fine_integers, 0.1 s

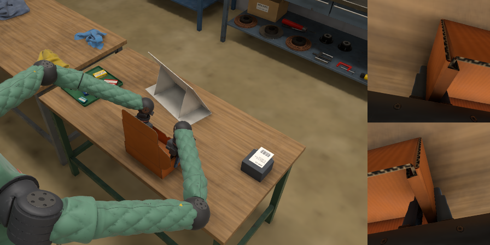R 791 -155 813, -30 4 -95, -7 -100 -2, 20. L 811 99 805, -31 2 -95, -7 -100 0, 9. Base. Camera -76 -874 2251, 56 42 -71, 61 -79 1
79107,-15462,81305,-30782,1017,4741,2007,81088,9915,80478,-30880,1135,4986,904,0,0,0

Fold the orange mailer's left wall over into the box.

79065,-15464,81076,-30937,1100,4794,698,80967,9876,80109,-30819,1160,5186,125,3,-5,3
